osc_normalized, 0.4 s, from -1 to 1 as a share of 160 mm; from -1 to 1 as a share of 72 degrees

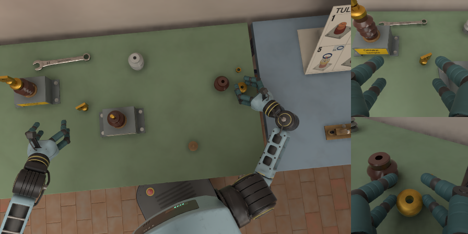R 378 -458 49, 87 20 -44, 23 -97 0, 31, tips 19 -24 131, 19 23 131, -19 27 133, -19 -27 132. L 520 218 190, 68 -29 -67, -38 -92 0, 70, tips 19 43 131, 19 -43 131, -19 -44 131, -19 44 131. Base. Camera 257 -105 1127, 12 -6 -99, -46 -89 0

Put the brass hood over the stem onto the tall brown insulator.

[0.169, 0.389, 0.377, -0.003, -0.004, 0.093, 0.44, 0.000, 0.000, 0.000, 0.000, 0.000, 0.000, 0.000, -0.014, -0.011, 0.000, 0.014, -0.010, -0.003, 0.000, 0.002, 0.000, 0.000, 0.000, -0.26, 0.000, 0.000, 0.000, 0.000, 0.000, 0.000, 0.000, 0.000, 0.000, 0.000, 0.000, 0.000, 0.000, 0.000, 0.000]
